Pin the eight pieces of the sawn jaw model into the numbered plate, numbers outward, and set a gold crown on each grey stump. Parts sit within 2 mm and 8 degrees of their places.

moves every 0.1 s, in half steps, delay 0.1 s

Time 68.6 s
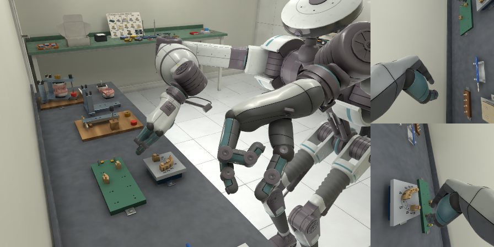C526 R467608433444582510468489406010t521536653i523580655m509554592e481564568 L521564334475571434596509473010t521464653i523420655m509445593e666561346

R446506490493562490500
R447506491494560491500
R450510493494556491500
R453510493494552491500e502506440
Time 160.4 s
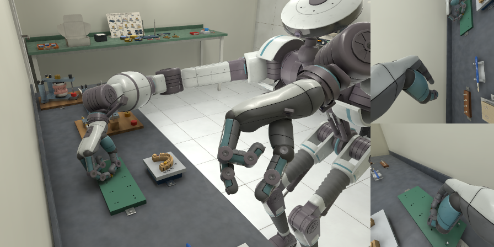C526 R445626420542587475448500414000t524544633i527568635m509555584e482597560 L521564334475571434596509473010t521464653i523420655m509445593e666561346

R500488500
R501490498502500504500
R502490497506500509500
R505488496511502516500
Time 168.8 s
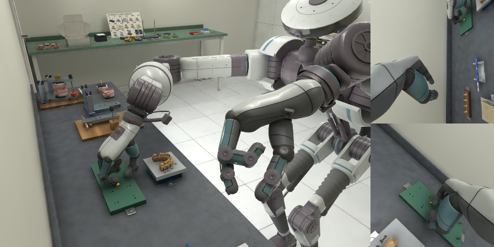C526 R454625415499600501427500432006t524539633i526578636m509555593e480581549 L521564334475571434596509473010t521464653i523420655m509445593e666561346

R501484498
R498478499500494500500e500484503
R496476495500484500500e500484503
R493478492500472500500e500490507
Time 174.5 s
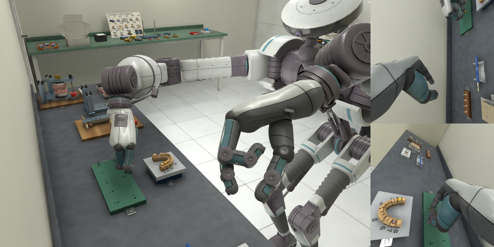C526 R462615417499600501507501400000t524547634i527569636m509554585e480583550 L521564334475571434596509473010t521464653i523420655m509445593e667561346

R569488571501510498500i501496498
R564496565501508498500m500501499
R547506550501506498500m500501498
R531514535501504498500
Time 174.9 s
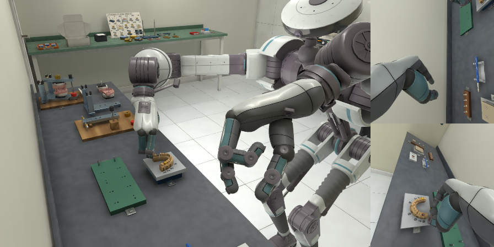C526 R476612431498600500500500400000t524546634i527569636m509555584e480581566 L522564334475571434596509473010t521464653i523420655m509445593e666561346

R515512516m500500498
R506506505
Rt500502499i500497498m500500501
hold
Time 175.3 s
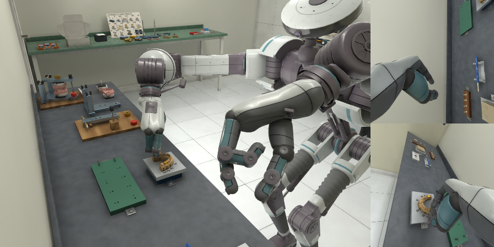C526 R479614434499600501499501400000t524546634i527569636m509555582e481583572 L521564334475571434596509473010t521464653i523420655m509445593e666561346

Rm500500502
R496496499e500490500
R486488495
R472486491
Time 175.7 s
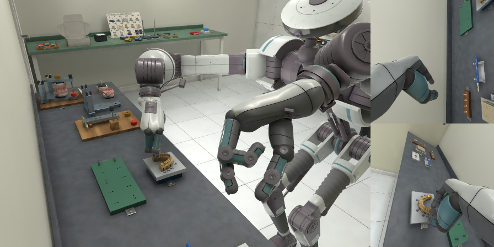C526 R478614434499600501499501400000t524546634i527568636m509555584e481582571 L521564334475571434596509473010t521464653i523420655m509445593e666561346

R458496486
R446508482
R434516478
R427520478e499508472
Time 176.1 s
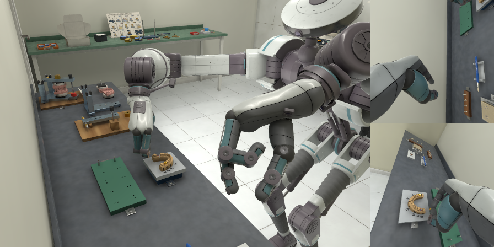C526 R469613431499600501499501400000t524546634i527568636m509555584e480582568 L522564334475571434596509473010t521464653i523420655m509445593e666561346

R428524476e498504469
R431528479499502502500
R438530479t500503498
R449530485i501496498m500500499
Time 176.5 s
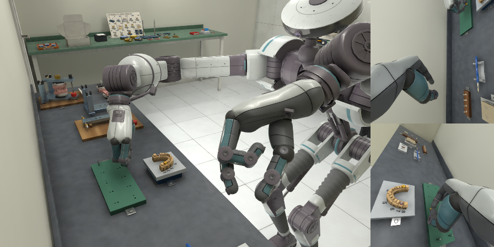C526 R455619426500600501499501400000t524546634i527568636m509555584e480583561 L522564334475571434596509473010t521464653i523420655m509445593e666561346

R464530488t501504498
R479526495m500500498
R491520498m500500499
R497514500t500503499i500497499
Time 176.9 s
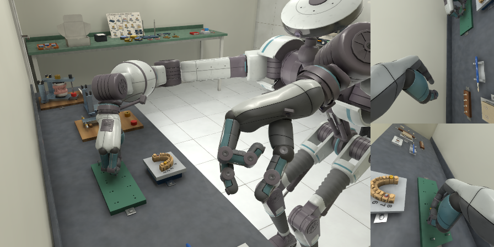C526 R448624424500600500498500400000t525546634i528568636m509555583e480587557 L521564334475571434596509473010t521464653i523420655m509445593e666561346

R500512500m500500502
R500508500
R500508500
Rt500501499i500499499
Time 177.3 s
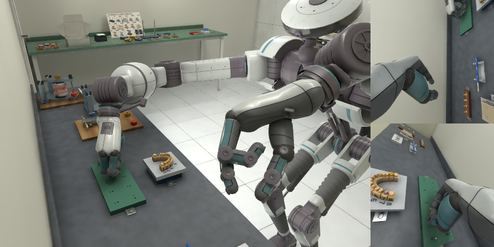C526 R448626424499600500498500400000t524546634i527568636m509555584e480588557 L521564334475571434596509473010t521464653i523420655m509445593e666561346

Rt501500500i500501500m500500499
Rt500499500
Ri500502500
Rt500498500i500502500
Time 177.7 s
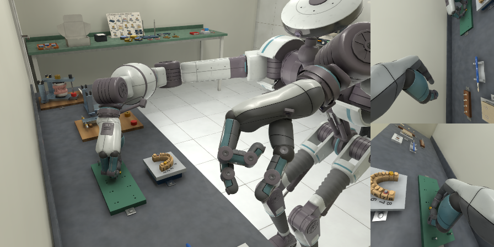C526 R448627424499600500498500400000t525546634i527569636m509555584e480588557 L521564334475571434596509473010t521464653i523420655m509445593e666561346

Rt500497500i499504500m500500501
Rt500494500i499506500m500499505
Rt500494500i499507500m500499507
Rt500497500m500500506
Ri500502500m500500504
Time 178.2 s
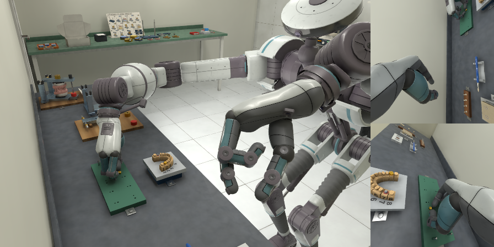C526 R448627424499600500498500400004t524540634i526575636m509554588e480588557 L521564334475571434596509473010t521464653i523420655m509445593e666561346

hold
Rm500500502
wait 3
R500498500
R502490501
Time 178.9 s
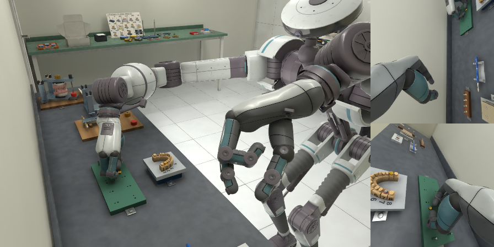C526 R448627424499600500498500400006t524539634i526577636m509554593e480588557 L521564334475571434596509473010t521464653i523420655m509445593e666561346

R503478500
R498468499e498478496
R491460498
R490464500
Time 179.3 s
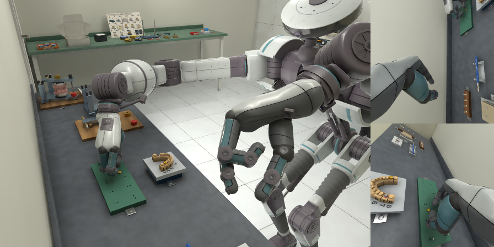C526 R448622424499600500498500400006t524539634i526577636m509554593e480586557 L521564334475571434596509473010t521464653i523420655m509445593e666561346

R494480501
hold
hold
hold
R510514500500526500500
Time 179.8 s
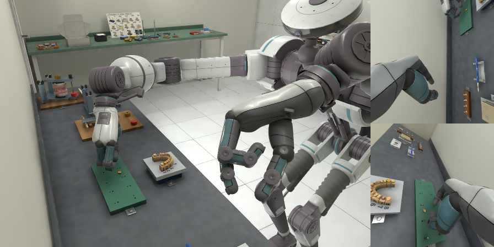C526 R447618424499600500498500400006t524539634i526577636m509554593e480584556 L521564334475571434596509473010t521464653i523420655m509445593e666561346

R520530500500550500500t500501500i500498500
R522536501500552500500t500502499i500498499m500500499
R514530501499540502500i500499500m499500500e500494517
R507524500500524500500t500501500e500496510
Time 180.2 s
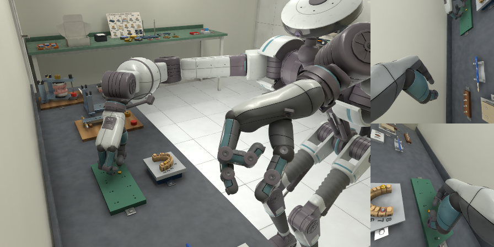C526 R449623424499600501473501404004t524540634i526576635m509554593e480584560 L522564334475571434596509473010t521464653i523420655m509445593e666561346

R503518500i500499500
R500510500t500504500i501495500
hold
Rt500504500i501495500
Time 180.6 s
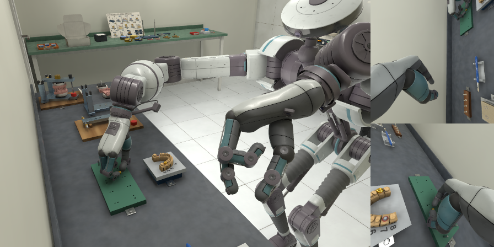C526 R450627424499600501463501407002t524542633i527574635m508554593e480584561 L521564334475571434596509473010t521464653i523420655m509445593e666561346

Rt500503500i500495500
Rt500503500i500495500
Rt500499499i500499499
Rt500501498i500498498m501500498
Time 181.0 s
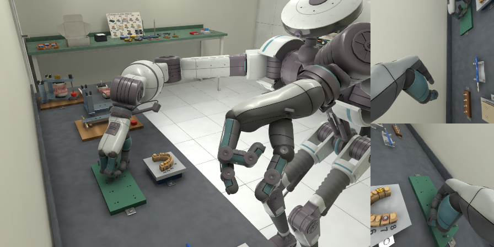C526 R450627424499600501463500407000t524545634i527569636m508554593e480584561 L522564334475571434596509473010t521464653i523420655m509445593e666561346

Rt500502498m501499496
Rt500503499i500497499
Rm500500496
Rm500500496
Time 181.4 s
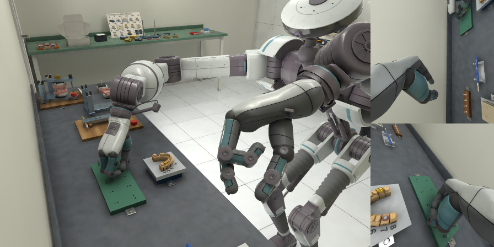C526 R450627424499600501464501407000t524545633i527569635m509553589e480584561 L521564334475571434596509473010t521464653i523420655m509445593e666561346

Rm500500496
Rm500500496
hold
R500500500
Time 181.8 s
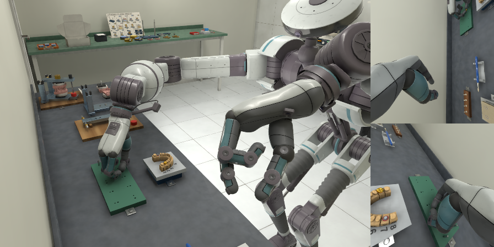C526 R450627424499600501464501407000t524545633i527569635m509554584e480584561 L521564334475571434596509473010t521464653i523420655m509445593e666561346

Rm500501498
R500498500
hold
R500496500
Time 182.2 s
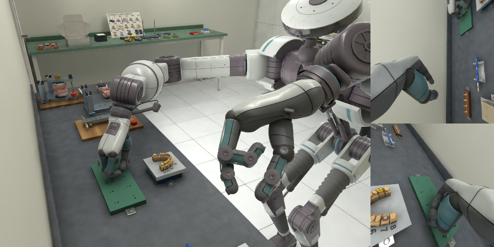C526 R450627424499600501464501407000t524545633i527569636m509554582e480584561 L521564334475571434596509473010t521464653i523420655m509445593e666561346

R500496500
R500492500
R500486500
R500476500
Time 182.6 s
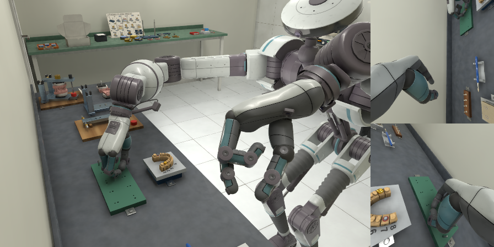C526 R450626424499600501464501407000t524545633i527569636m509555582e480584561 L521564334475571434596509473010t521464653i523420655m509445593e666561346

R506468502500496500500
R518462506500492500500
R536462512500486500500
R554464518500478500500
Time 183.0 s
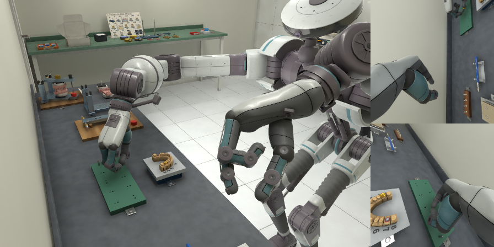C526 R452620425499600501466500406000t524545633i527569636m509555582e480581561 L521564334475571434596509473010t521464653i523420655m509445593e666561346

R568470523500470500500e501490528
R578476526500464500500e502492531
R580482527501464498500
R577492524501466498500
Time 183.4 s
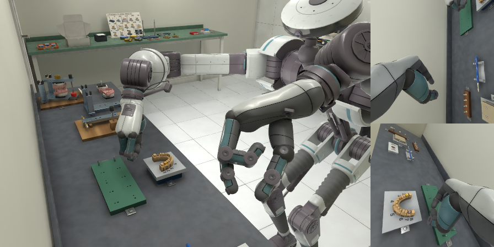C526 R465613429498600500484500401000t524545633i527569636m509555582e480579567 L521564334475571434596509473010t521464653i523420655m509445593e666561346

R563500519501472498500
R546512515501480498500
R528512509500488497500
R512510504
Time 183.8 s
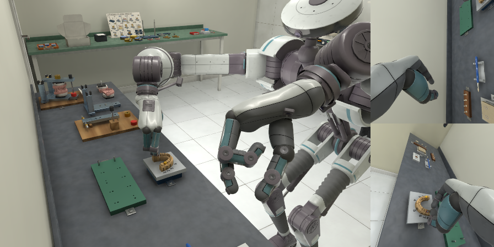C526 R478613433498600500504500400000t524545633i527569636m509555582e481581571 L522564334475571434596509473010t521464653i523420655m509445593e666561346

R502502501501498498500
hold
hold
R500502500500496500500
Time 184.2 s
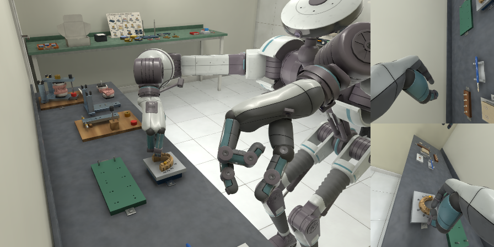C526 R479614434499600501506501400000t524545633i527569636m509555582e481582571 L521564334475571434596509473010t521464653i523420655m509445593e666561346

R500504500498492499500
R500506500
R500508500
R500506500e500494500
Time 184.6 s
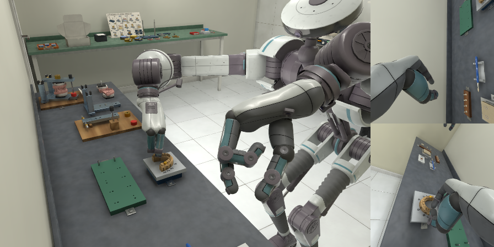C526 R479615434499600500510500401000t524545633i527569636m509555582e481583571 L521564334475571434596509473010t521464653i523420655m509445593e666561346

R500506500
hold
R500504500
hold
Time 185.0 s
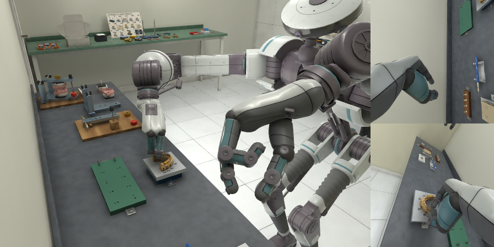C526 R479616434499600500510500401000t524545633i527569636m509555582e481583571 L522564334475571434596509473010t521464653i523420655m509445593e666561346

R500504500
hold
hold
hold
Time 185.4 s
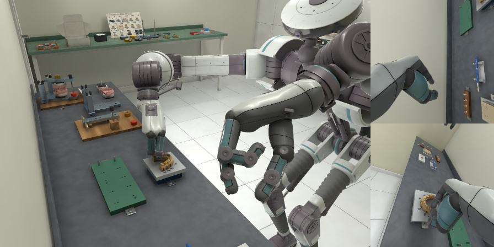C526 R479616434499600500510500400000t524545633i527569636m509555582e481583571 L521564334475571434596509473010t521464653i523420655m509445593e666561346

Rt500502499
Rt500501500i500499500
Rt500499500i500501500
hold
Rt500498500i500502500
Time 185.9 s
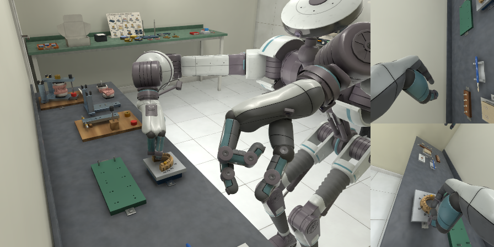C526 R479616434499600500510500400000t524545633i527569636m509555582e481583571 L521564334475571434596509473010t521464653i523420655m509445593e666561346

Rt500496500i499506500m500499505
Rt500494500i499507500m500500507
Rt500496500m500500508
Rm500500506
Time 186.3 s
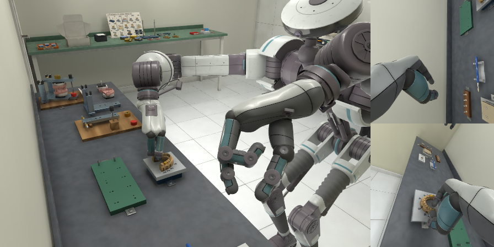C526 R479616434499600500510500400005t524540633i526576636m509554587e481583571 L521564334475571434596509473010t521464653i523420655m509445593e666561346

hold
Rm500500502
hold
hold
hold
Rm500500501
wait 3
R500496500
R500486500
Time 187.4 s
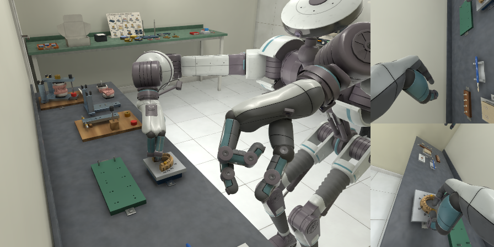C526 R479616434499600500510500400006t524539633i526577636m509554593e481583571 L521564334475571434596509473010t521464653i523420655m509445593e666561346

R500474500502500501500t500499500i500502499
R500464507501502506500t500496500i499505499
R499458519499504512500t500492500i499508500
R497444535496508519500t500490500i499510500
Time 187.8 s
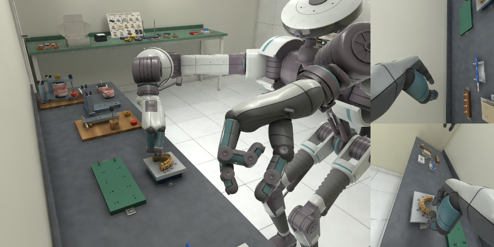C526 R479612434498600500510501400008t524538633i526579635m509554593e481581571 L521564334475571434596509473010t521464653i523420655m509445593e666561346

R493432547495512526500i499507500e508456553
R491420556493514532500e512448561
R490422560494516535500
R492430558495514534500
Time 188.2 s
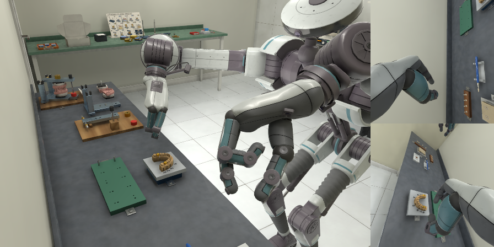C526 R477599443481598498502498400023t524528633i525589635m509554593e482573581 L521564334475571434596509473010t521464653i523420655m509445593e666561346

R491444553495512531500
R492464541495510524500
R494484528498508516500
R498496513
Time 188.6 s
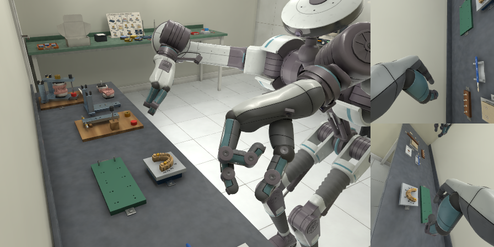C526 R474587453460592496494493400023t524528633i525589635m509554593e485568592 L522564334475571434596509473010t521464653i523420655m509445593e666561346

hold
R500500500500500500500
R500500500
R500500500
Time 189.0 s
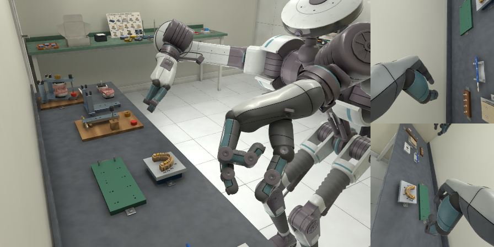C526 R473586455457590496493492401023t524528633i525589635m509554593e486568593 L521564334475571434596509473010t521464653i523420655m509445593e666561346

hold
hold
hold
hold
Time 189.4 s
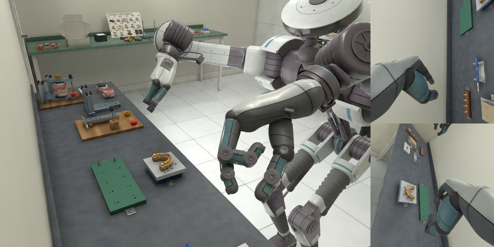C526 R474586455457590496493492401023t524528633i525589635m509554593e486568593 L521564334475571434596509473010t521464653i523420655m509445593e666561346

hold
hold
hold
hold
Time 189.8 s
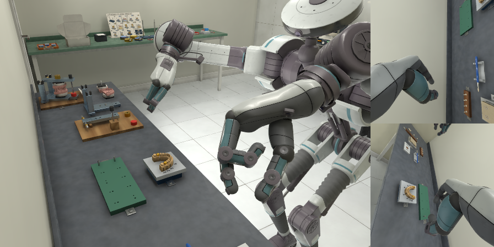C526 R474586455457590496493492401023t524528633i525589635m509554593e486568593 L521564334475571434596509473010t521464653i523420655m509445593e666561346

done
